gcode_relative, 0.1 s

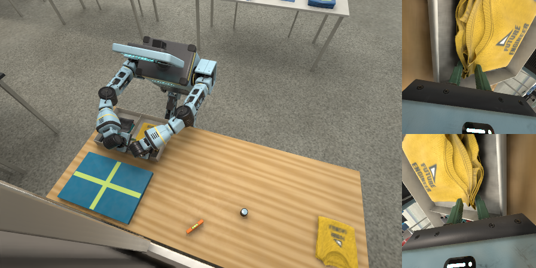R 564 -84 40, -50 4 -87, 87 0 -50, 29. L 563 58 37, -51 -1 -86, -86 1 51, 28. Base. Camera 1030 550 1136, -51 -18 -84, -31 95 -2

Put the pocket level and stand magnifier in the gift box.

T1 G91 G1 X0.4 Y0.4 Z0.3 A0.0 B0.0 C0.0 S32.1
T2 G91 G1 X0.5 Y0.0 Z0.5 A0.0 B0.0 C0.0 S32.4
